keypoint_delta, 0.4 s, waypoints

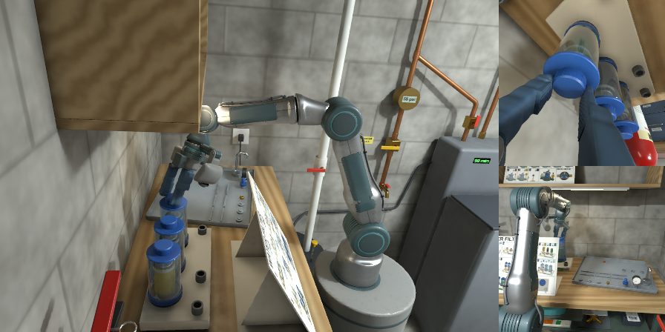R -179 517 841, -31 90 -31, 70 -1 -71, 41. Base. Camera 720, 3 42 91, 100 -7 0

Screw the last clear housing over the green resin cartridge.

R503502476500499550443500539 B500500500
